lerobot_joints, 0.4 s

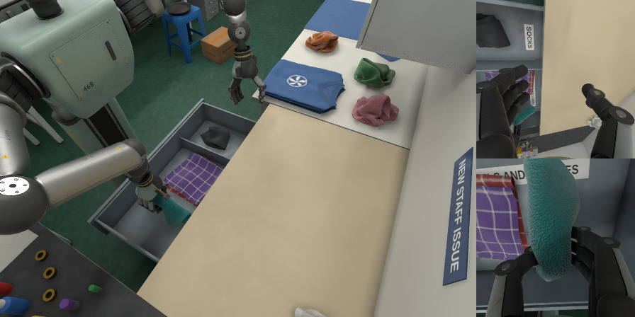R joints 93 30 -128 129 -59 -20 -88, 339 -150 755, 2 0 -100, 0 -100 0, 23, tips 0 -20 145, 23 20 146, 0 20 147, -23 19 146. L joints 122 70 -121 125 -65 3 -34, 483 295 952, 25 -20 -95, 97 5 25, 80, tips 0 49 145, 23 -48 147, 0 -48 147, -23 -48 147. Torso joints 697. Base. Camera 832 -357 1592, -32 49 -81, 87 49 -4
{"right_j1.pos": 93.4, "right_j2.pos": 30.5, "right_j3.pos": -127.7, "right_j4.pos": 128.5, "right_j5.pos": -58.5, "right_j6.pos": -20.2, "right_j7.pos": -88.2, "right_grip.pos": 18, "right_thumb_x.pos": 0.0, "right_thumb_y.pos": -20.5, "right_thumb_z.pos": 145.1, "right_index_x.pos": 23.0, "right_index_y.pos": 19.8, "right_index_z.pos": 146.2, "right_middle_x.pos": 0.0, "right_middle_y.pos": 20.0, "right_middle_z.pos": 147.0, "right_ring_x.pos": -23.0, "right_ring_y.pos": 19.2, "right_ring_z.pos": 146.3, "left_j1.pos": 122.1, "left_j2.pos": 70.2, "left_j3.pos": -121.0, "left_j4.pos": 125.4, "left_j5.pos": -65.4, "left_j6.pos": 2.8, "left_j7.pos": -33.9, "left_grip.pos": 63, "left_thumb_x.pos": 0.0, "left_thumb_y.pos": 49.3, "left_thumb_z.pos": 145.2, "left_index_x.pos": 23.0, "left_index_y.pos": -47.8, "left_index_z.pos": 146.7, "left_middle_x.pos": 0.0, "left_middle_y.pos": -48.0, "left_middle_z.pos": 146.6, "left_ring_x.pos": -23.0, "left_ring_y.pos": -47.8, "left_ring_z.pos": 147.0, "t1.pos": 696.6, "forward.pos": 0.0, "left.pos": 0.0, "turn_left.pos": 0.0}

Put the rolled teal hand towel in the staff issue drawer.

{"right_j1.pos": 91.5, "right_j2.pos": 30.2, "right_j3.pos": -128.3, "right_j4.pos": 126.8, "right_j5.pos": -57.4, "right_j6.pos": -21.4, "right_j7.pos": -89.8, "right_grip.pos": 17, "right_thumb_x.pos": 0.0, "right_thumb_y.pos": -20.0, "right_thumb_z.pos": 144.8, "right_index_x.pos": 23.0, "right_index_y.pos": 20.3, "right_index_z.pos": 146.4, "right_middle_x.pos": 0.0, "right_middle_y.pos": 19.2, "right_middle_z.pos": 146.8, "right_ring_x.pos": -23.0, "right_ring_y.pos": 19.8, "right_ring_z.pos": 146.6, "left_j1.pos": 122.1, "left_j2.pos": 70.2, "left_j3.pos": -121.0, "left_j4.pos": 125.4, "left_j5.pos": -65.4, "left_j6.pos": 2.8, "left_j7.pos": -33.9, "left_grip.pos": 64, "left_thumb_x.pos": 0.0, "left_thumb_y.pos": 49.7, "left_thumb_z.pos": 145.1, "left_index_x.pos": 23.0, "left_index_y.pos": -48.2, "left_index_z.pos": 146.7, "left_middle_x.pos": 0.0, "left_middle_y.pos": -48.4, "left_middle_z.pos": 146.6, "left_ring_x.pos": -23.0, "left_ring_y.pos": -48.1, "left_ring_z.pos": 147.0, "t1.pos": 696.6, "forward.pos": 0.0, "left.pos": 0.0, "turn_left.pos": 0.0}
